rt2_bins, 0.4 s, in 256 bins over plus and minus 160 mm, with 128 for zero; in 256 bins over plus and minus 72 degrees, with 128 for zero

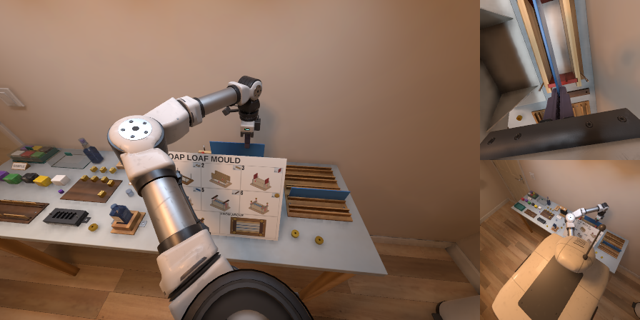R 799 31 1063, -1 0 -100, 100 -1 -1, 3. Base. Camera 253 8 1485, 73 7 -68, 10 -100 0

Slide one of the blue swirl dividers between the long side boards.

0 121 163 136 128 128 127 255 128 128 128
